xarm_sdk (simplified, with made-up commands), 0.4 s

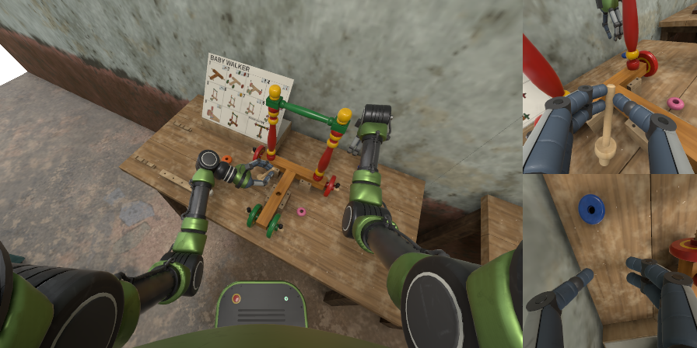R 683 -398 141, 1 4 -100, -82 58 2, 42, tips 0 -30 145, 12 29 147, -12 29 147. L 554 -32 158, 41 -86 -30, -90 -32 -30, 6, tips 0 12 145, 12 -11 146, -12 -11 146. Base. Head 0 57. Camera 105 -1 841, 54 0 -84, 0 -100 0
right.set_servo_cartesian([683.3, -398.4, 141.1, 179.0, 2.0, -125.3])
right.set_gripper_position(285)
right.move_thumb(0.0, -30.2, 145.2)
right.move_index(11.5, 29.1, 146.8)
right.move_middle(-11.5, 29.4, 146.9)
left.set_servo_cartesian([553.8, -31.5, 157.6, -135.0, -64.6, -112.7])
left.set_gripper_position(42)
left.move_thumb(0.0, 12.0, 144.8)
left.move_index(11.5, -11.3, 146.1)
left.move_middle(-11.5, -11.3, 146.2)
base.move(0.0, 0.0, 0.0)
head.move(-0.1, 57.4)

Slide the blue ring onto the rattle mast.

right.set_servo_cartesian([680.1, -407.6, 131.8, 179.1, 2.1, -126.1])
right.set_gripper_position(410)
right.move_thumb(0.0, -40.8, 145.8)
right.move_index(11.5, 39.6, 146.8)
right.move_middle(-11.5, 39.9, 147.0)
left.set_servo_cartesian([546.7, -34.1, 163.5, -134.4, -67.2, -113.7])
left.set_gripper_position(0)
left.move_thumb(0.0, 0.5, 139.8)
left.move_index(11.5, -2.7, 142.6)
left.move_middle(-11.5, -0.7, 141.6)
base.move(0.1, 0.0, 0.0)
